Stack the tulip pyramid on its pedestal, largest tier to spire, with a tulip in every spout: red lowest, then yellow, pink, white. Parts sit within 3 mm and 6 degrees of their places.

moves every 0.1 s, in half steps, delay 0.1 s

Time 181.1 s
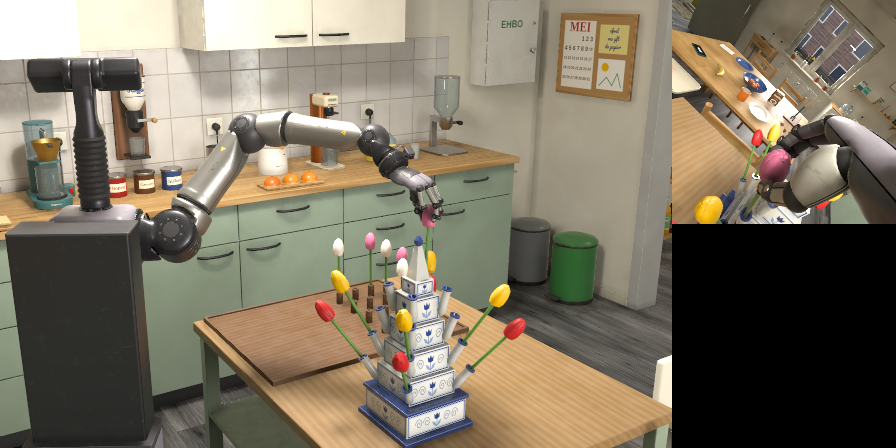C516 R547607634528596491556476421025t512519604i520555605m505557605r492535550e450571681

R495516492
R494526490
R494534487
R493538484
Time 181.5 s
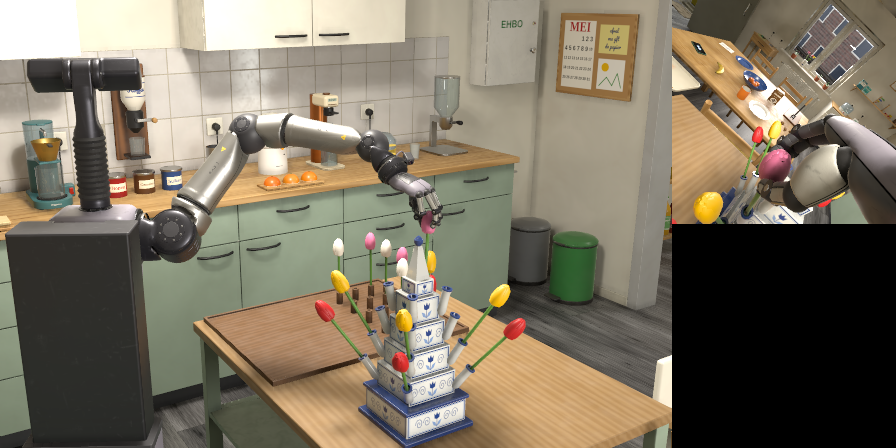C516 R547610633528596491556476421025t512519604i520555605m505557605r492535550e450571681

R492538486
R494532487t502506499m500497499
R494526490
hold
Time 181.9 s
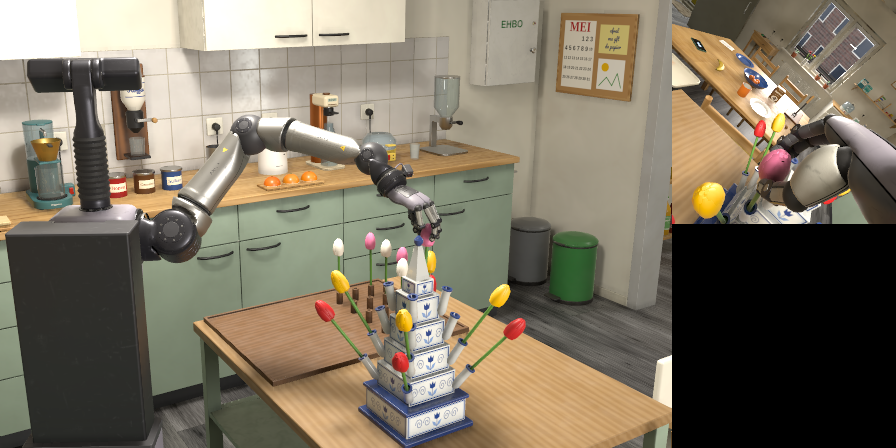C516 R546616630528596491556476421025t512519604i520555605m505557605r492535550e451572681

hold
hold
hold
hold
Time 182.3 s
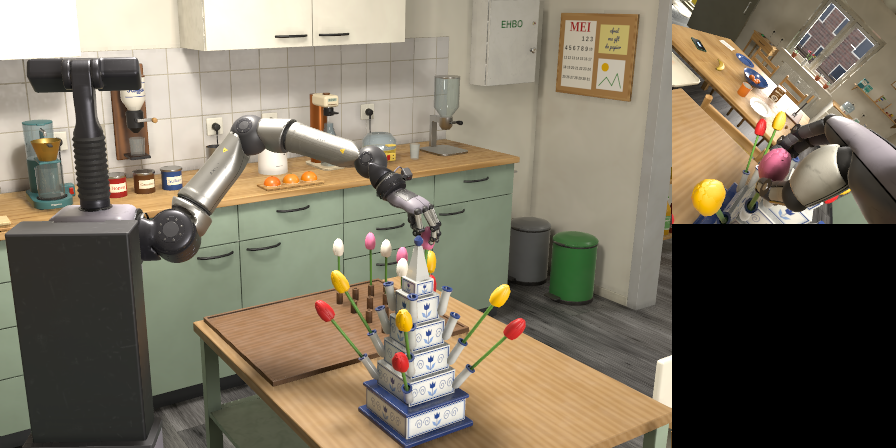C516 R546617630528596491556476421025t514519604i520555605m505556605r492535550e451572681

Rt500503500i500498500m500499500
Rt499500500i500500501m500500501
R497500501t500498500i500502500m500502500
R497496501t500497500i500503500m500503500
R500480507t500496500i500504499m500504499
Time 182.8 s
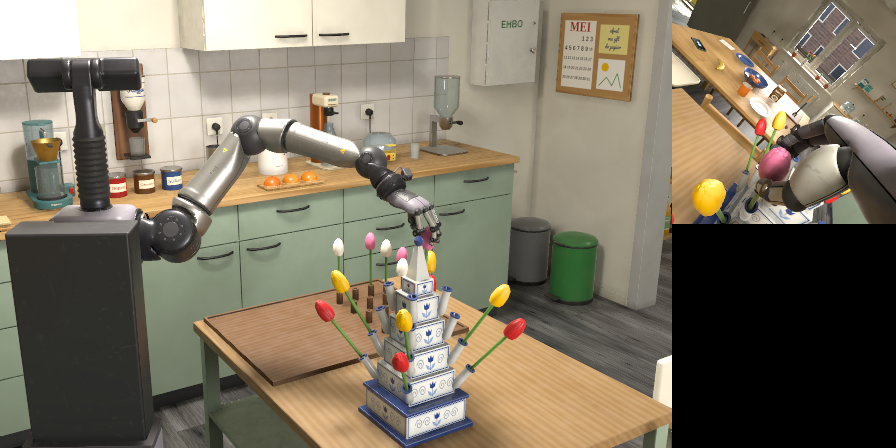C516 R546618630528596491556476421027t513517604i521557606m505557605r492535550e451572681

R501462514t500492500i500511500m500509500r500500501
R503450523502498501500t500492500i500512500m500511500r500499503
R504452533t499494500r500499504
R509476563504492505500r500500504
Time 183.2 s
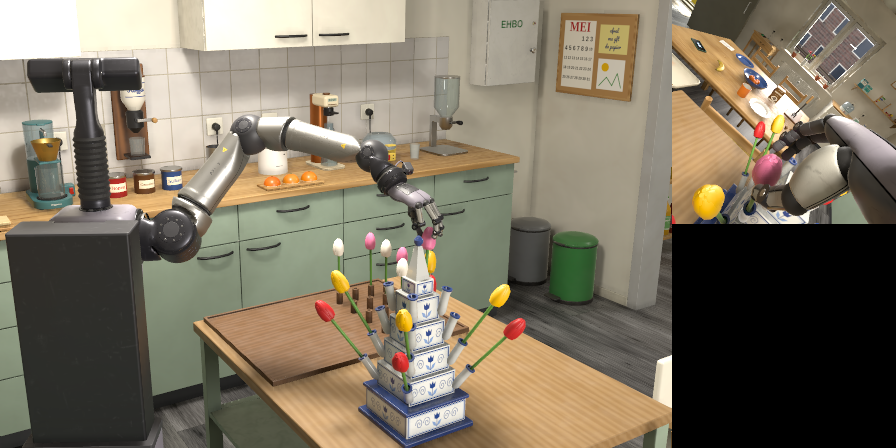C516 R547612632527596492557477421045t513510604i521568606m505567605r492534551e450571681

R513506596506486510500r500500503
R514534625508478514500
R514550641510474515500
R513558647510472515500
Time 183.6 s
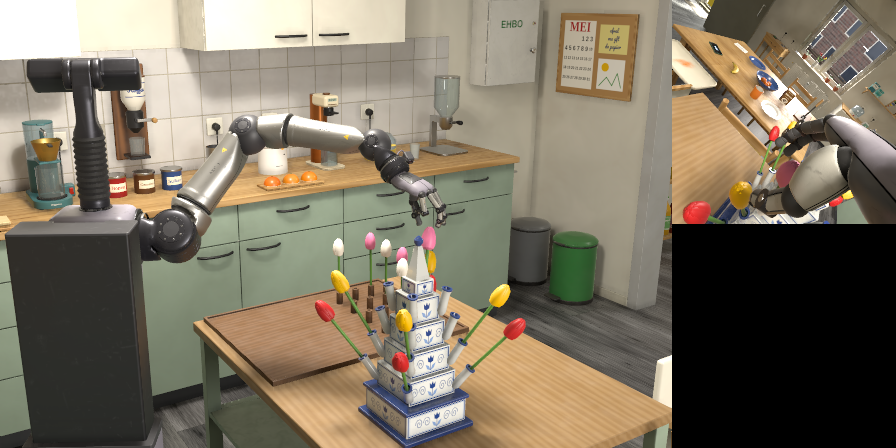C516 R549614648523597497564482425050t513508604i521570606m505570605r492534555e450573684

R511562646510470515500
R509568645509470512500
R508572644509470512500
R506574643508470510500
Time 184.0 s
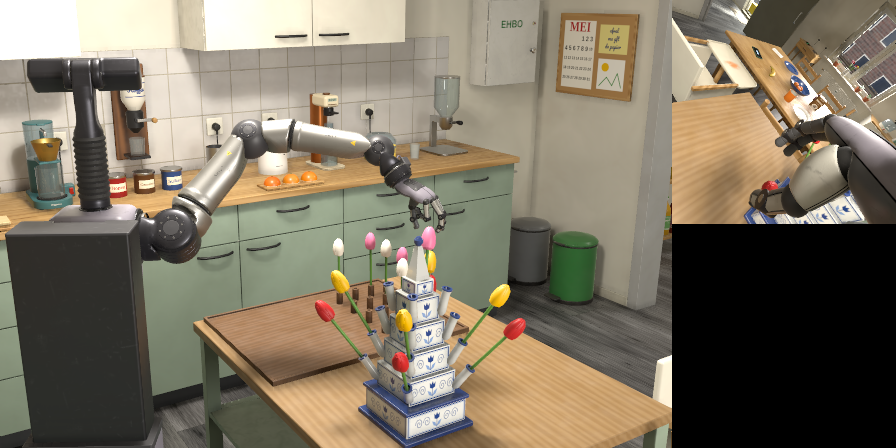C516 R551623669515599503575491435050t512508604i521570606m505570605r492534555e451576687

R504576642507470509500
R502578638506472506500
R500580633506474506500
R499578620505478503500
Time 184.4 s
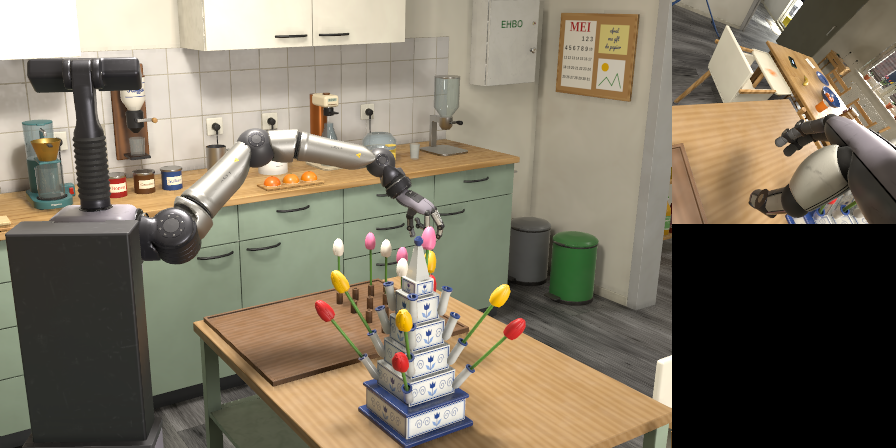C516 R552637695509599509586497450050t512508604i521570606m505570605r492534555e454584693

R498574606505484503500
R496566586504488500500
R496554565504490500500
R497538540
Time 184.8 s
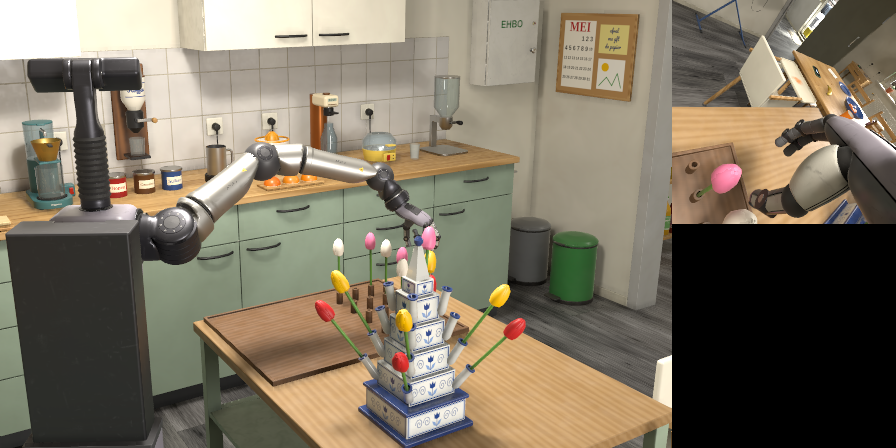C516 R552649712506599512591500458050t512508604i521570606m505570605r492534555e456593697

R497520521
hold
R497502501500500500500
hold
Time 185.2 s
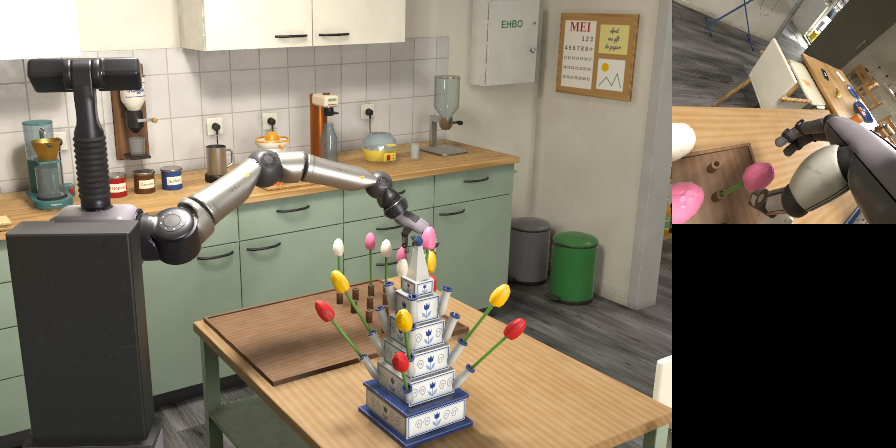C516 R552653717506599513592500460050t512508604i521570606m505570605r492534555e456595698

hold
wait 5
R498496496
hold
hold
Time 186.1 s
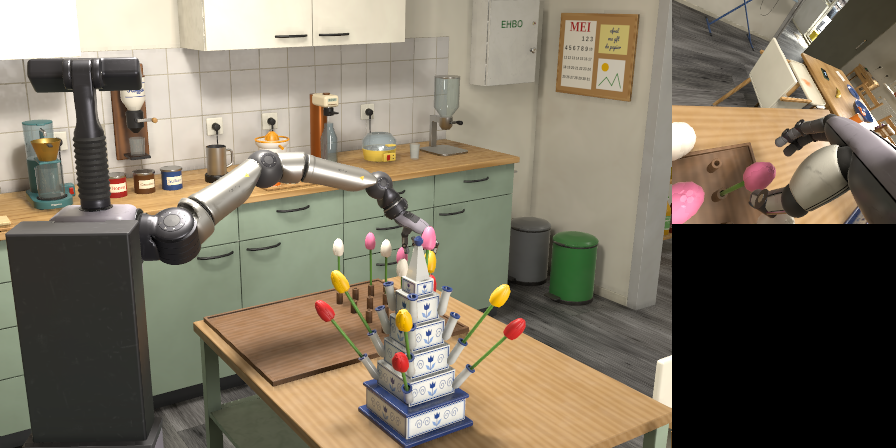C516 R552653716506599513591500460050t512508604i521570606m505570605r492534555e456595698

hold
R497514501t500505500i499496499m500496500
R497528501499500497500t500506500m500495500
R497538501i499495500
R499538502t500505500i500495500m500495500
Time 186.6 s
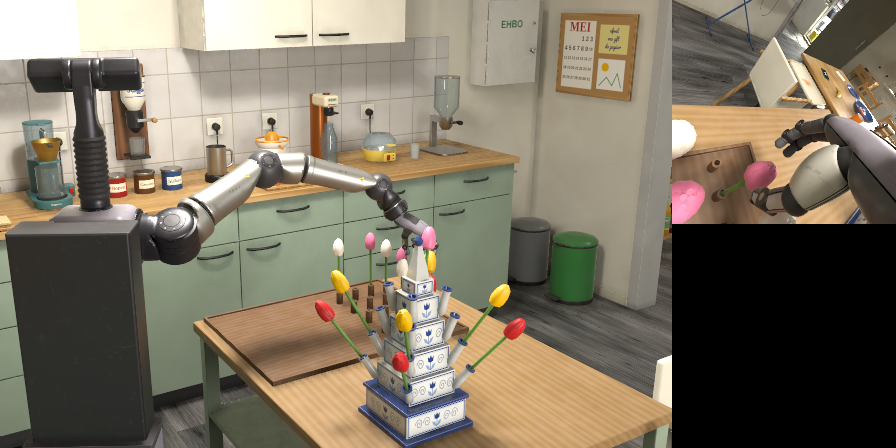C516 R552656716506599513591499460042t513512604i520567605m505566605r492534555e456596699

R497532501498500499500t500504500m500495500
R498524499t500504500i500495500m500495500
Rt500504500i500496500m500495500
Rt500504500i500496500m500495500
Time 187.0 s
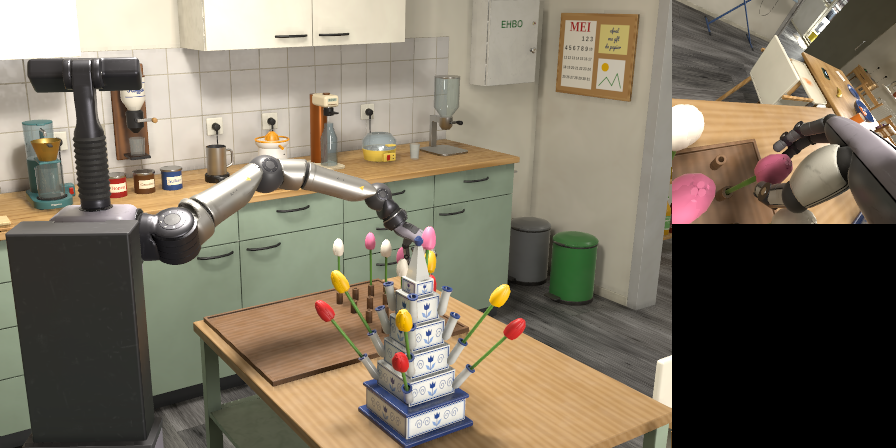C516 R552661717507599512591499460032t513516604i520561605m505561605r492534555e457599699

Rt500504500i500496500m500495500
Rt500504500i500496500m500495500
Rt500499500i500496500m501500500
Ri500495500
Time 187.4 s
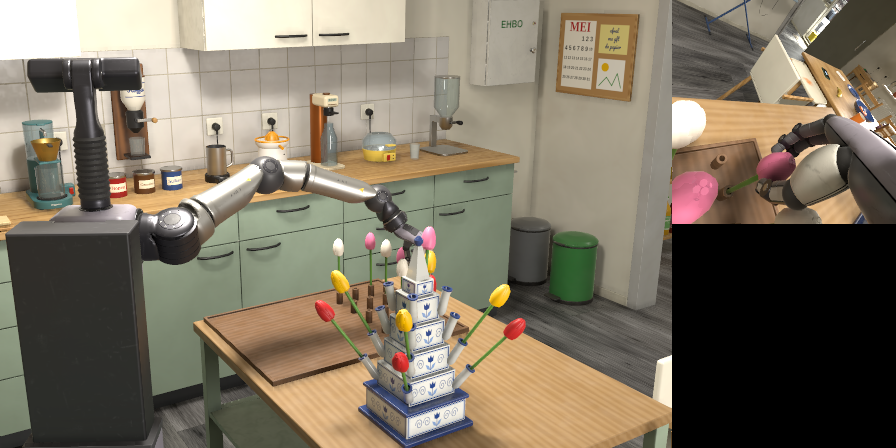C516 R552662717507599512591498460026t513519605i520557605m505557606r492534555e457599699

Rt500502500i500500499m500498499
Rt500508499i500500499m500496499r500500499
Rt501507499i500501500r500500498
Ri500499500
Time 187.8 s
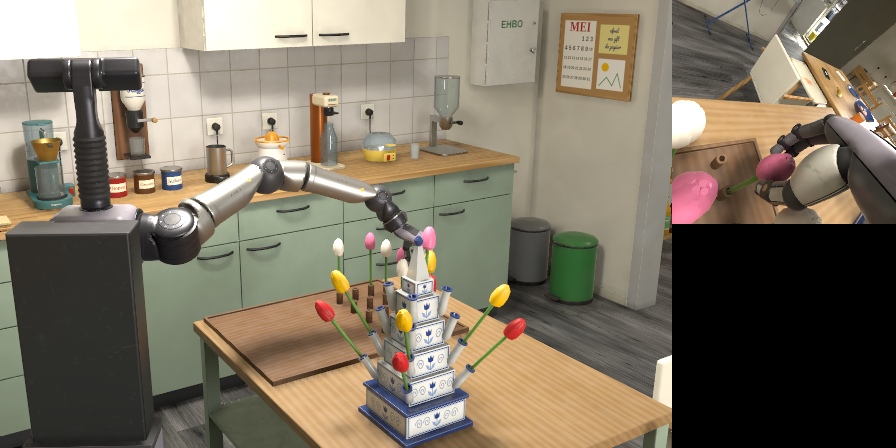C516 R552662717507599512591499460025t513519605i520556605m505557605r492534555e457599699

R498488499r500500498
R498466499t500504499r500500498
R497444498
R493426496
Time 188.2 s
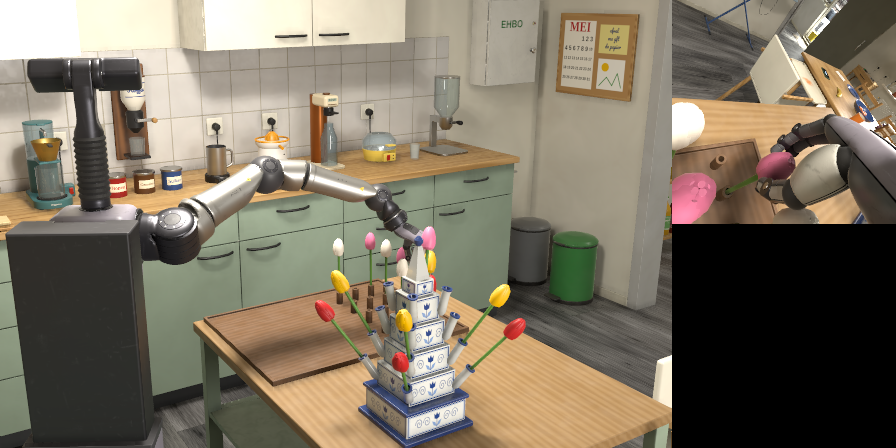C516 R552659717507599512591499460025t513519604i520557605m506557605r492534552e456597699

R484420472499506497500e476456497
R472420434500514493500t499505499r500501499e455440501
R459422397499520490500
R448426372498526487500
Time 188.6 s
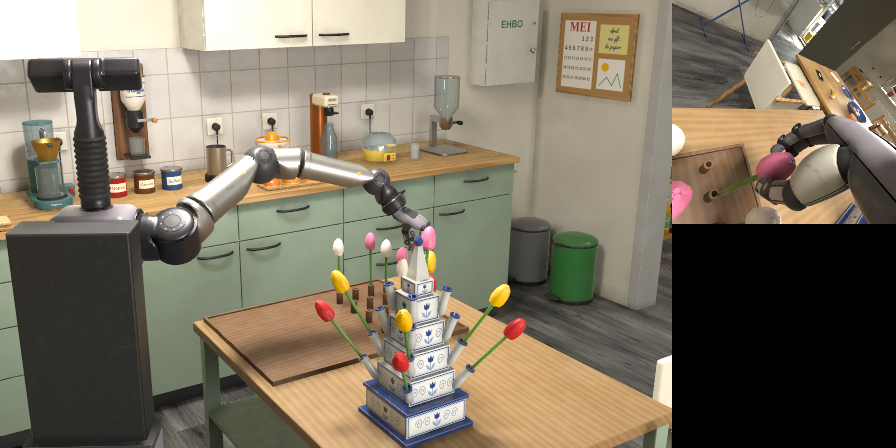C516 R551649713508599511590497457025t513519604i520556605m506557605r492534551e453591699

R443430357498530487500t500506499i499498500
R441434353498534485500r500500499
R439438352499536486500m500496499
R436440353500538484500
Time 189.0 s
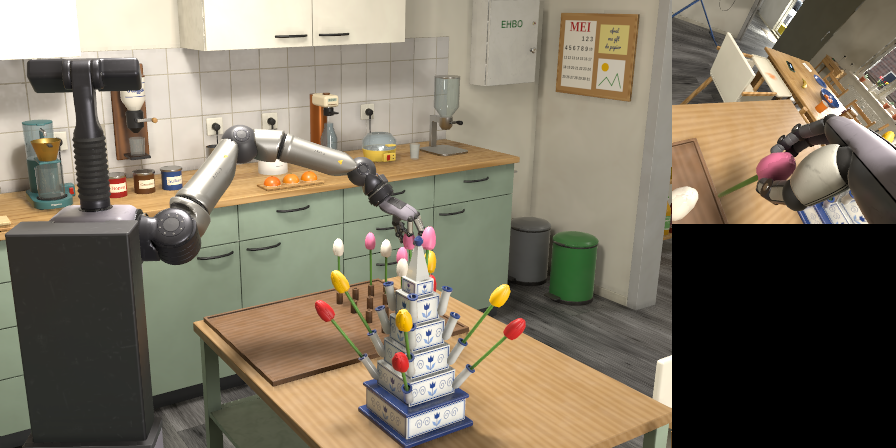C516 R542636688519598509581490442025t513519604i520556605m506557606r492535550e439577697

R433440354500540484500
R431442354501542482500
R430442356503544483500
R430442356506546482500
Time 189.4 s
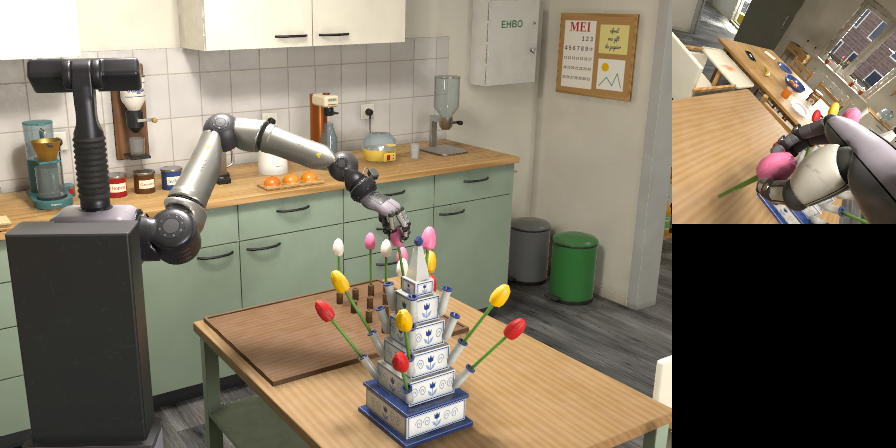C516 R533628667528596505567484427025t513519604i520556605m506557606r492535550e432572696

R430442356506546482500
R429442358506544482500
R428444359507544483500
R427444361507542483500
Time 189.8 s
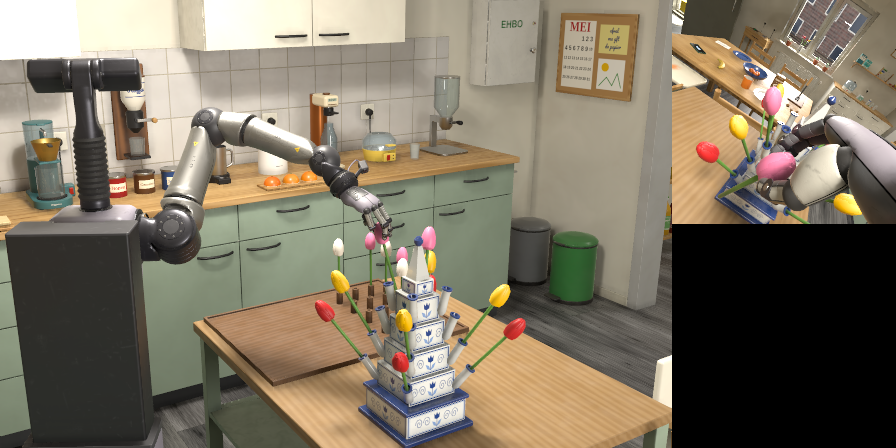C516 R521617641539592500542482411025t513519604i520556605m506557606r492535550e426568694

R428448367508538486500
R432452376507534488500
R442460394506528490500
R452472416505522491500
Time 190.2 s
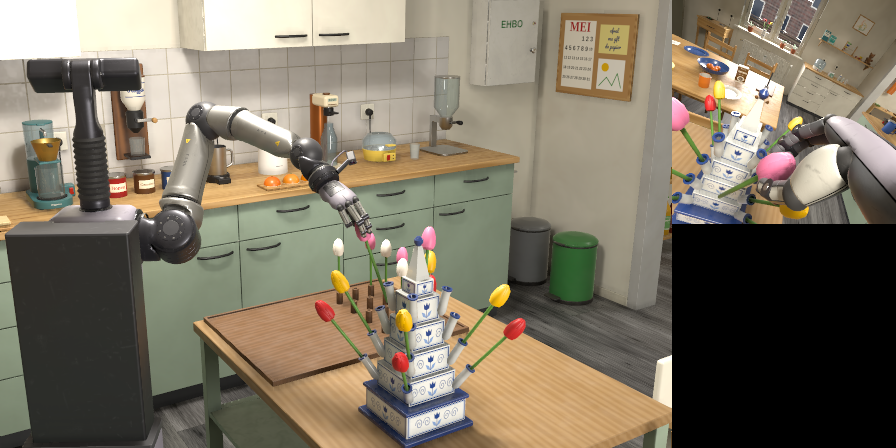C516 R510609619546589496522484404025t513519604i520556605m506557606r492535550e425564689

R468482444503516495500
R482492468
hold
R496498495
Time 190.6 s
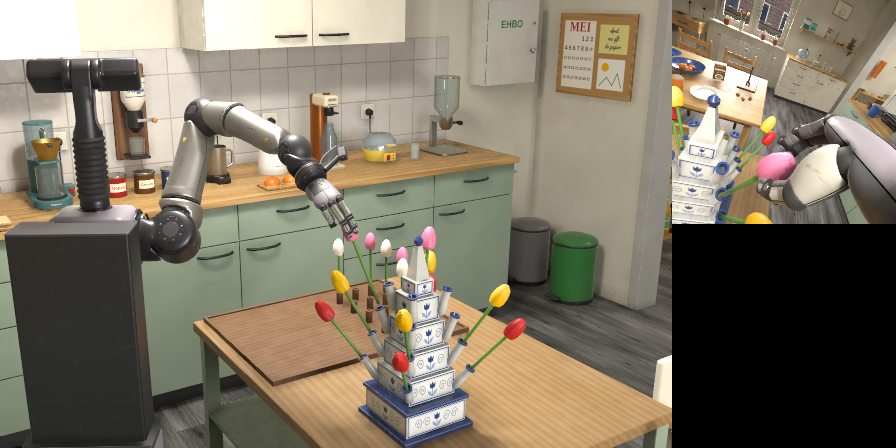C516 R505606610548588494513486402025t513519604i520556605m506557606r492535550e425563687

R496498500498502499500
hold
R497498501
hold
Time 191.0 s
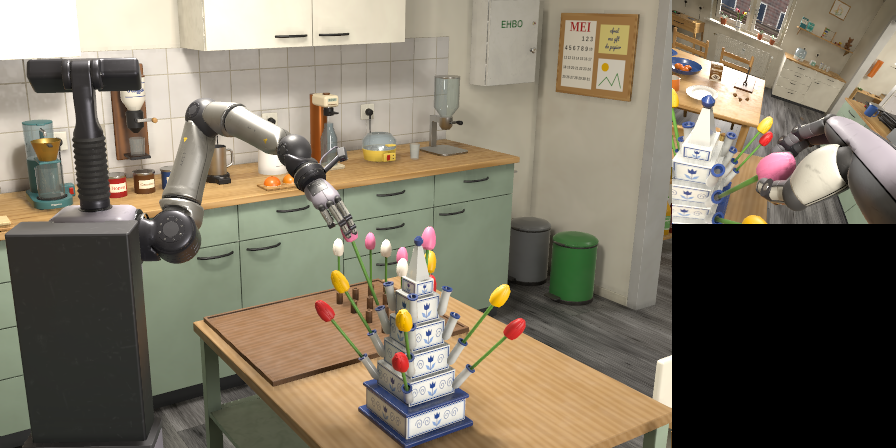C516 R505606610548587493512485402025t513519604i520556605m506557606r492535550e426563687

hold
hold
hold
R498498503
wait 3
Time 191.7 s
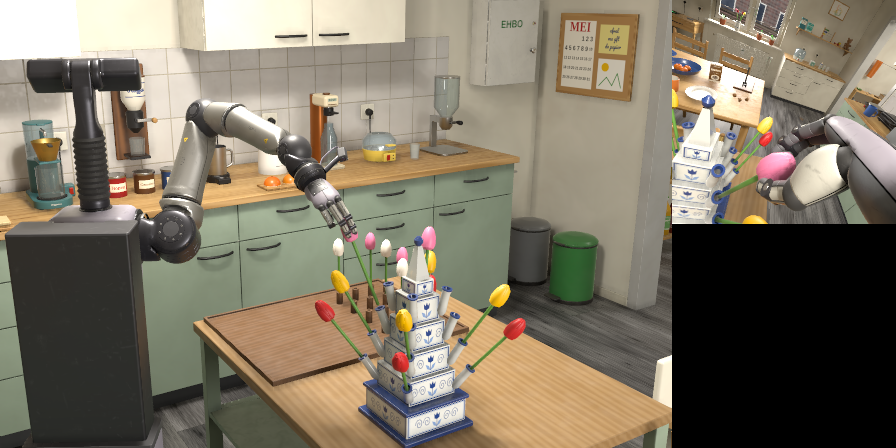C516 R505606610548587492512485402025t513519604i520556605m506557606r492535550e426563687

hold
R496500502
R498504503
R501510503
R504520500
R508530498
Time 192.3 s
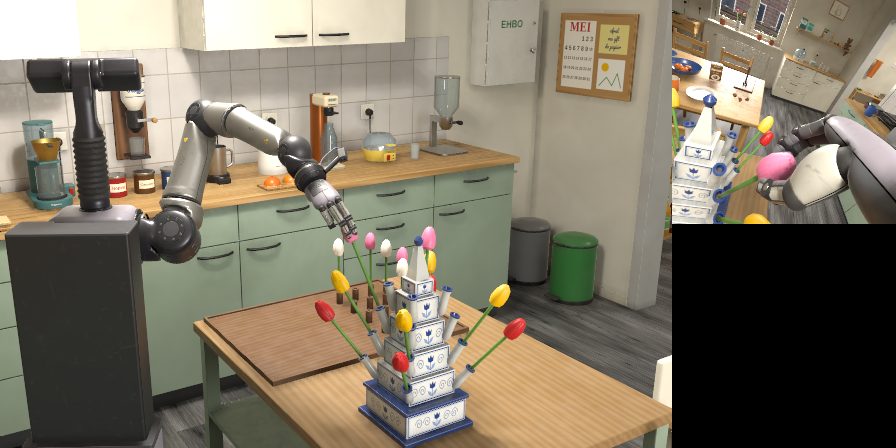C516 R505607610548587492512485402025t513519604i520556605m506557606r492535550e426564687

R512538495
R514540496t501506499m499495498
R514538496
R511532497
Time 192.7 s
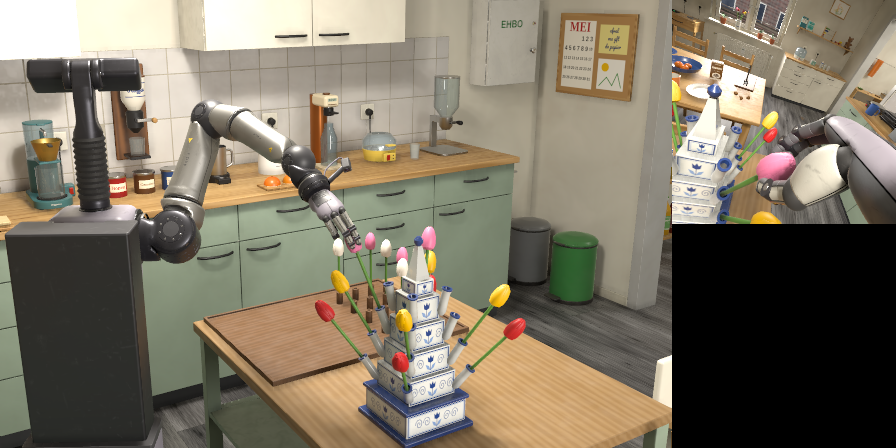C516 R508613610548587492512485402025t513519604i519556605m505557605r492535550e430564687

R508526498
R503516499
R500508500
hold
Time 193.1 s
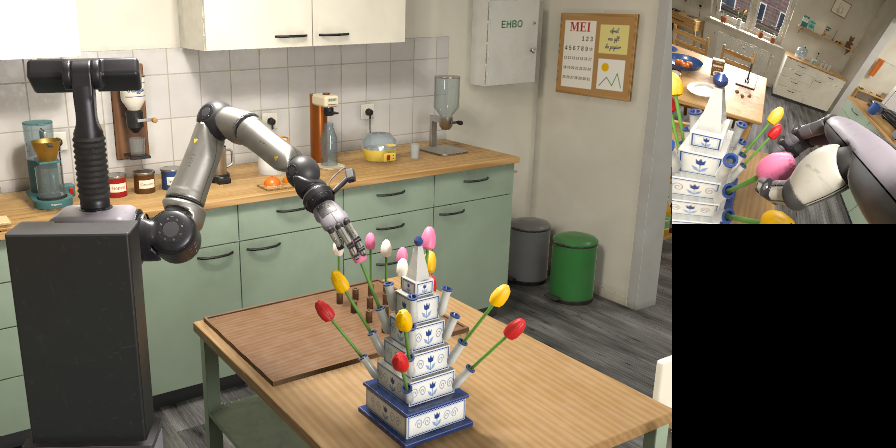C516 R509617609548587492512485402025t513519604i519556605m505556605r492535550e432564686

hold
hold
Rt499503500i500499500m500498500
R497498501t499500500i500500501m500500501
Rt500498500i500502500m500502500
